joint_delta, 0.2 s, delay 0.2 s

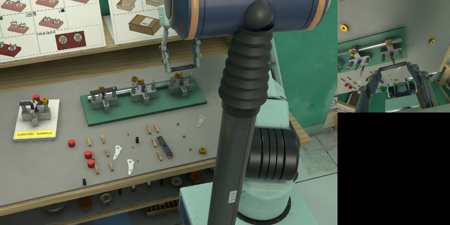R joints 17 65 54 51 -38 108 18, 559 32 133, -47 -3 -88, 9 -100 -1, 81. Torso joints 299. Camera -565 379 979, 72 -20 -66, -24 -97 2

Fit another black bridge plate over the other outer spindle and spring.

R500507494496498491505495
